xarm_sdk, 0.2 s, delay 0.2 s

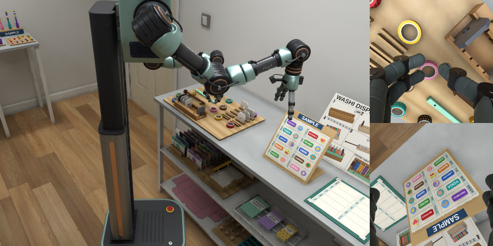R 595 -114 306, 0 0 -100, 0 100 0, 126, tips 0 -75 146, 12 74 147, -12 74 147. L 371 292 109, 0 -1 -100, -97 24 -1, 16, tips 0 17 145, 12 -16 146, -12 -16 146. Base. Camera 115 -1217 943, 6 84 -55, 100 -5 4
right.set_servo_cartesian([594.9, -113.7, 305.9, -179.9, -0.1, 180.0])
right.set_gripper_position(850)
right.move_thumb(0.0, -74.9, 145.6)
right.move_index(11.5, 73.6, 146.7)
right.move_middle(-11.5, 73.6, 146.7)
left.set_servo_cartesian([371.0, 291.6, 108.6, -179.6, -0.3, -104.0])
left.set_gripper_position(108)
left.move_thumb(0.0, 17.3, 145.3)
left.move_index(11.5, -15.7, 146.2)
left.move_middle(-11.5, -15.8, 146.3)
base.move(0.0, 0.0, 0.0)

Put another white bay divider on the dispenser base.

right.set_servo_cartesian([594.2, -113.2, 306.2, -180.0, -0.1, 180.0])
left.set_servo_cartesian([468.9, 243.5, 102.6, -179.9, 0.1, -71.7])
left.set_gripper_position(109)
left.move_thumb(0.0, 17.1, 145.0)
left.move_index(11.5, -15.8, 146.1)
left.move_middle(-11.5, -15.1, 146.1)
base.move(0.0, 0.1, 0.0)
